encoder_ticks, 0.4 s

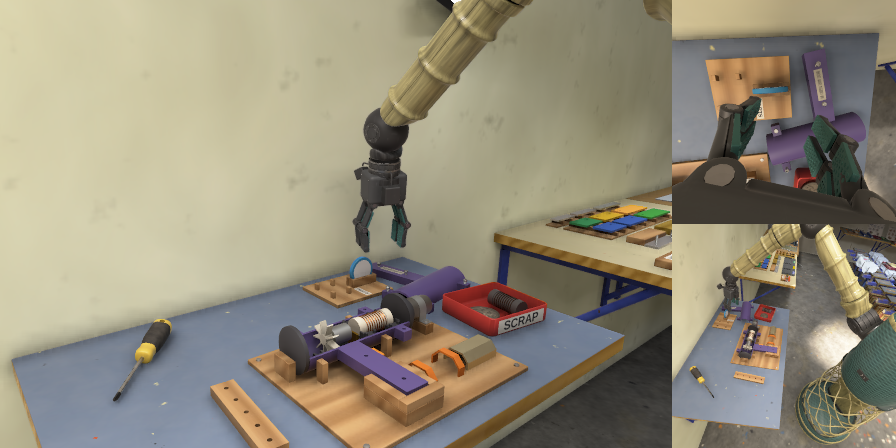R joints 147 35 -24 90 -26 -40 27, 660 -751 111, 6 -14 -99, -76 -65 5, 68. Torso joints 592. Base. Camera 344 240 411, 38 -89 -25, -92 -39 1
3724,2446,1769,3068,1753,1592,2357,68,592,0,0,2048

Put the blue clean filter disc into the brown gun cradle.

3647,2534,1912,2892,1731,1408,2105,68,592,0,0,2048
